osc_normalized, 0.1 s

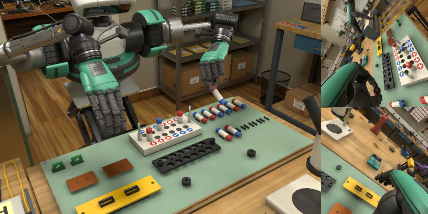R 573 -177 1091, 0 0 -100, 100 2 0, 96, tips 15 -12 123, 21 106 124, 4 106 125, -13 107 122, -28 104 102. L 512 184 1049, 32 -3 -95, -34 93 -15, 5, tips 15 -32 124, 16 -60 125, 7 -44 64, -10 -41 57, -22 -41 52. Base. Camera 1207 -392 1475, -76 43 -49, 50 87 -3

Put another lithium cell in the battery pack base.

[0.000, 0.000, 0.000, 0.000, 0.000, 0.000, -1.00, 0.000, 0.000, 0.000, 0.000, 0.000, 0.000, 0.000, 0.000, 0.000, 0.000, 0.000, 0.000, 0.000, 0.000, 0.000, -0.027, -0.077, 0.008, -0.064, 0.146, 0.059, 1.00, 0.000, 0.000, 0.000, 0.000, 0.000, 0.000, 0.000, 0.000, 0.000, 0.000, 0.000, 0.000, 0.000, 0.000, 0.000, 0.000, 0.000, 0.000]
